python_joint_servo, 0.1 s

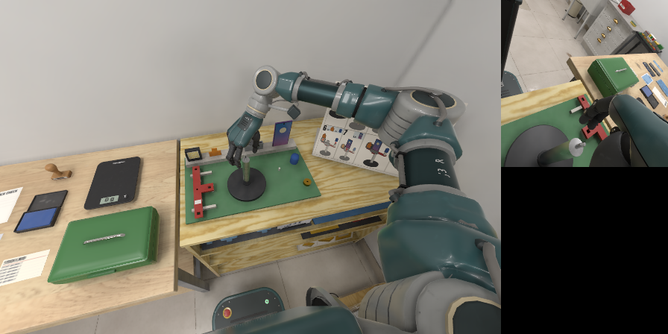R joints 87 43 -93 88 124 -78 -82, 499 -91 180, 1 -1 -100, -53 85 -1, 62, tips 15 8 125, 24 85 126, 7 86 125, -10 40 66, -22 39 59. Torso joints 799. Base. Head -13 53. Camera 127 -20 631, 58 -13 -80, -22 -97 0
arm.servo_j([1.523, 0.743, -1.620, 1.532, 2.166, -1.359, -1.429])
arm.gripper.move(0.062)
arm.move_thumb(0.015, 0.008, 0.125)
arm.move_index(0.024, 0.085, 0.126)
arm.move_middle(0.007, 0.086, 0.125)
arm.move_ring(-0.010, 0.040, 0.066)
arm.move_little(-0.022, 0.039, 0.059)
torso.move(0.799)
base.move(0.000, 0.000, 0.000)
head.move(-0.226, 0.926)

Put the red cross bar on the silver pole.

arm.servo_j([1.547, 0.730, -1.602, 1.528, 2.177, -1.374, -1.388])
arm.gripper.move(0.087)
arm.move_thumb(0.015, -0.005, 0.125)
arm.move_index(0.024, 0.098, 0.126)
arm.move_middle(0.007, 0.097, 0.125)
arm.move_little(-0.021, 0.039, 0.059)
head.move(-0.225, 0.926)
